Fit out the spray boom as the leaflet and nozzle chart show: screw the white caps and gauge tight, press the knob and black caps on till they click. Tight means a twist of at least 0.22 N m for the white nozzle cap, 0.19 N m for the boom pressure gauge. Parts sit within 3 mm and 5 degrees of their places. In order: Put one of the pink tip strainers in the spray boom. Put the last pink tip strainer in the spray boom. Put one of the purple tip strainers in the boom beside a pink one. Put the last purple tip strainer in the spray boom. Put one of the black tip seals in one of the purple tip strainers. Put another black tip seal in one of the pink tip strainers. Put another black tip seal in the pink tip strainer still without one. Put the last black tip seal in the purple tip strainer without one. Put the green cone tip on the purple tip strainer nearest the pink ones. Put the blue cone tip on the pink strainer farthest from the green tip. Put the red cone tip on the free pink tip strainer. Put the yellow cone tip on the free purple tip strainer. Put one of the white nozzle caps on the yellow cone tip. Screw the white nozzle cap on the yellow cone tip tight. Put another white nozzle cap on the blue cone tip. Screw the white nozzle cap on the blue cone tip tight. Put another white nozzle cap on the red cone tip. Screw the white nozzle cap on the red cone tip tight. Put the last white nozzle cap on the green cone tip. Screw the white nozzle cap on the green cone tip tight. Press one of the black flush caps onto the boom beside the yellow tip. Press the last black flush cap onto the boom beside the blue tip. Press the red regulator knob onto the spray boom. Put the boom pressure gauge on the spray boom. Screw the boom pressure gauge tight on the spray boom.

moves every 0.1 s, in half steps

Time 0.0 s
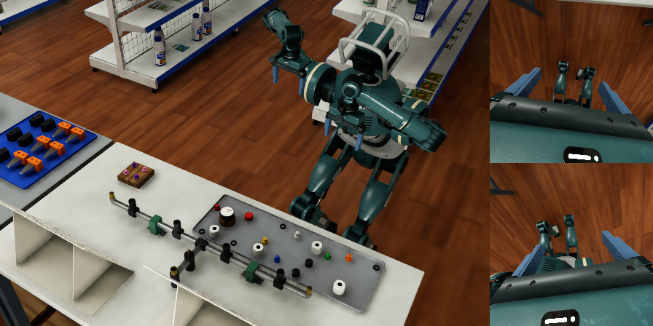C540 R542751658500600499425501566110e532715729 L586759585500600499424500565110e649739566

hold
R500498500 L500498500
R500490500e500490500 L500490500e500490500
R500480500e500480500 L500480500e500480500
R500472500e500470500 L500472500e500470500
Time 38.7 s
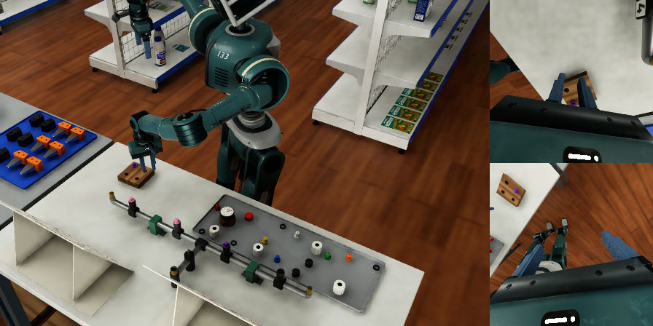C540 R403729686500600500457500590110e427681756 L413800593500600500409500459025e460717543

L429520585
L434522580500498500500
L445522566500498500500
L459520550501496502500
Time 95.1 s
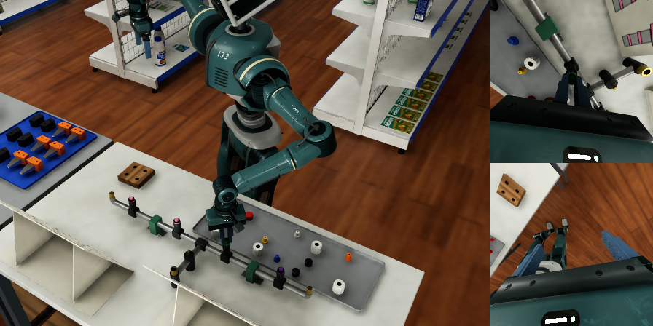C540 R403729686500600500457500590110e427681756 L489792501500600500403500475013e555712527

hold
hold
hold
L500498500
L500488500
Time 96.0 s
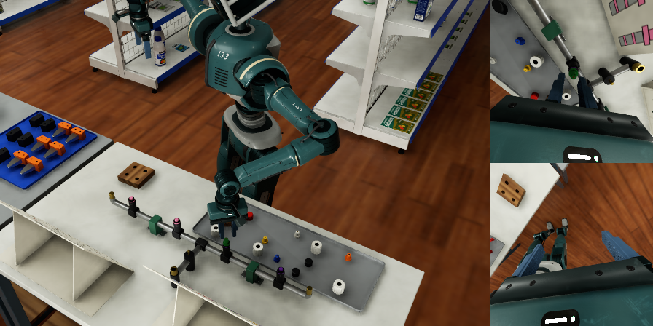C540 R403729686500600500457500590110e427681756 L491785501500600500403500475026e558711529

L575496509e560492540
L589516509e562494548
L594534510e559490551
L592548511e547488543
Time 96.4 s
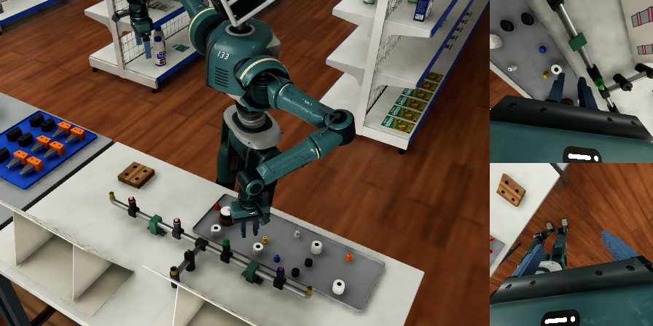C540 R403729686500600500457500590110e427681756 L509788504500600500403500475026e571709539

L585558508e539490539
L574568507
L566574507
L547568504
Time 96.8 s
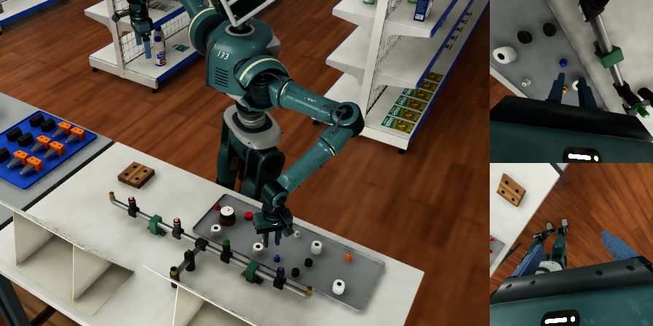C540 R403729686500600500457500590110e427681756 L526802506500600500403500475026e576708544

L528558503
L511540501
L502524501e497510495
Le502508501
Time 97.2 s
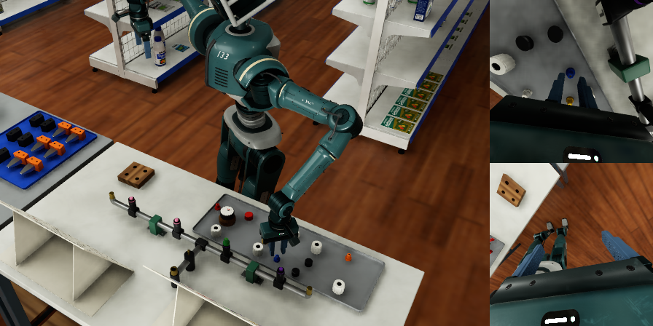C540 R403729686500600500457500590110e427681756 L529812506500600500403500475026e574709542

L500502500
hold
hold
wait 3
L501506502
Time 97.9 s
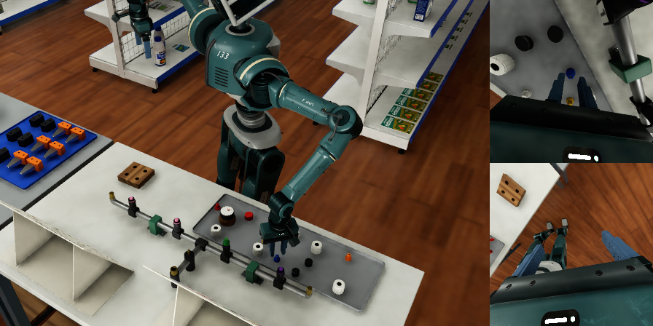C540 R403729686500600500457500590110e427680757 L529812506500600500403500475026e574709542

L501514504
L501524502
L501530502
L500524500
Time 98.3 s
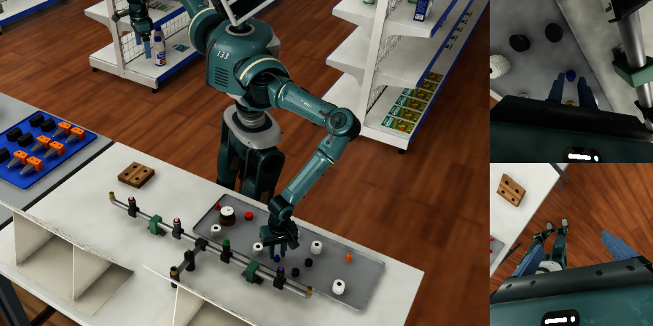C540 R403729686500600500457500590110e427680757 L529817507500600500403500475026e572710540

L500516500
hold
hold
hold
L500500500500500500483
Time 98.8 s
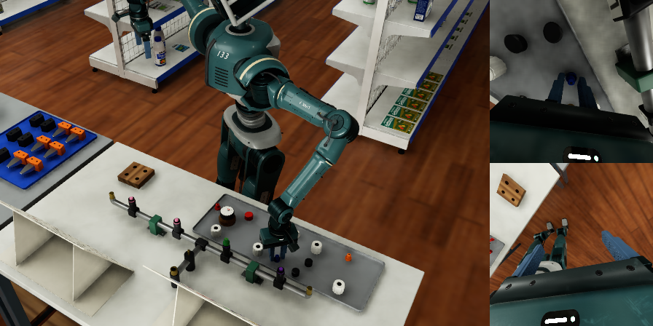C540 R403729686500600500457500590110e427680757 L529819507500600500403500475026e571710539

hold
hold
hold
hold
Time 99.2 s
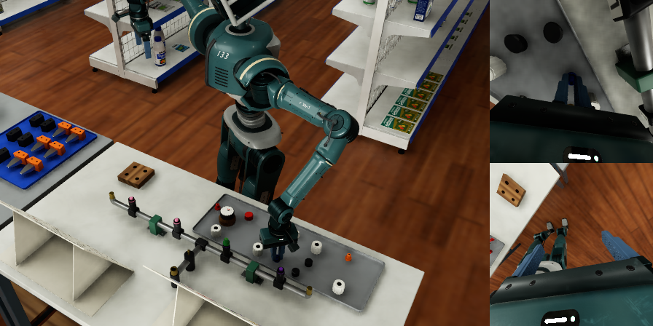C540 R403729686500600500457500590110e427680757 L529819507500600500403500475012e571710539

hold
L500500500500500500497
L500500500500500500497
L500500500500500500505
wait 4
L500486500
L496472501
L484458508
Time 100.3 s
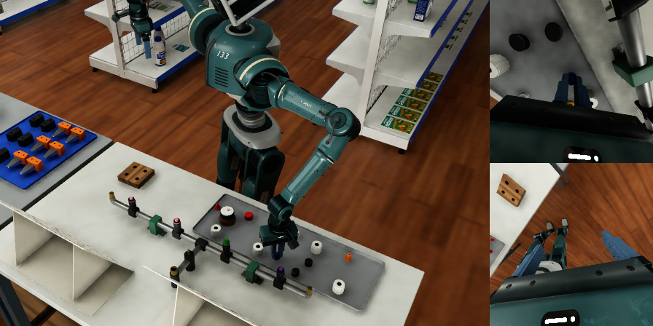C540 R403729686500600500457500590110e427680757 L529815507500600500403500475012e572709540

L467450517
L443448528e503500503
L421452538e492508492
L408458543
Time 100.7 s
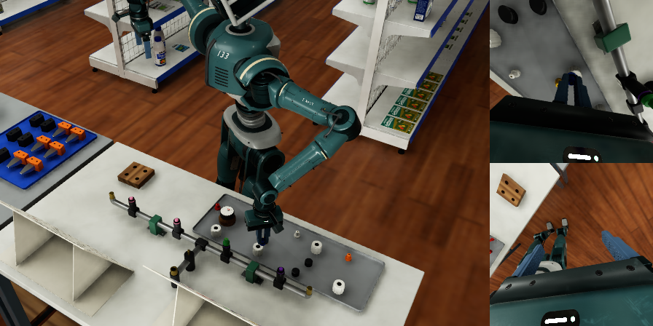C540 R403729686500600500457500590110e427680756 L515804513500600500403500475012e573709541

L406464544
L404466542
L401470541
L399472541
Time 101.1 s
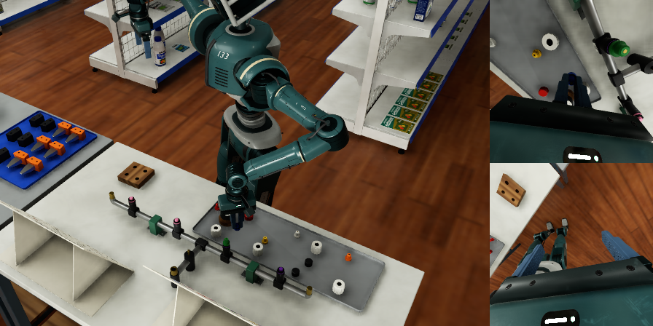C540 R403729686500600500457500590110e427680756 L494797522500600500403500475012e564711532

L401474539
L398476537
L398478537
L398480535
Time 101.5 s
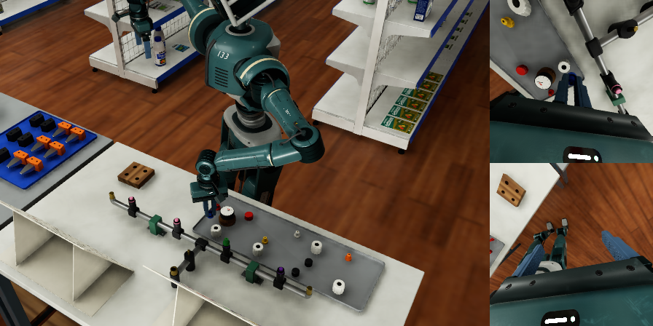C540 R403729686500600500457500590110e427680756 L472791530500600500403500475012e546714523

L397480534e397504469
L397482532e392496477
L396482530e393500487
L396484530e395504495
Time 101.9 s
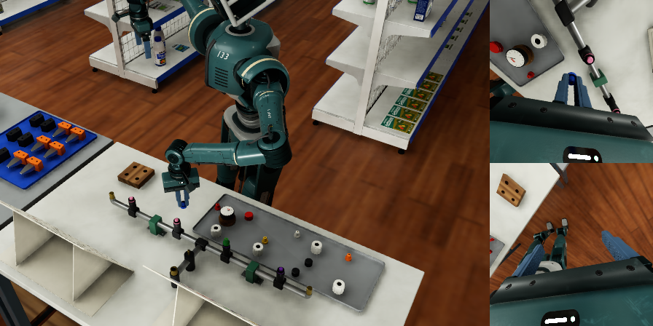C540 R403729686500600500457500590110e427681756 L453788536500600500403500475012e523715518

L394486530e393500503
L393490526e393500512
L393492524e395502519
L395494524501500502500e399504527
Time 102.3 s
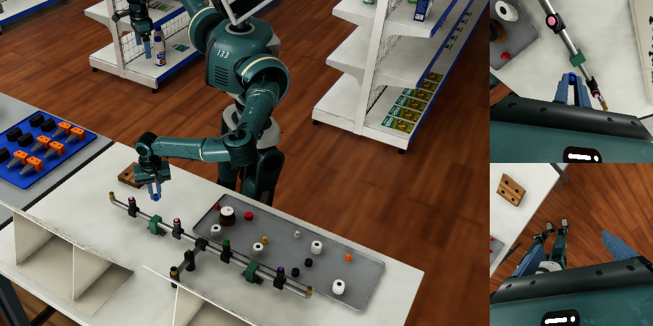C540 R403729686500600500457500590110e427680757 L427785542501600500403501475012e499715520

L396496521e407502531
L410504518
L429510513
L456512505
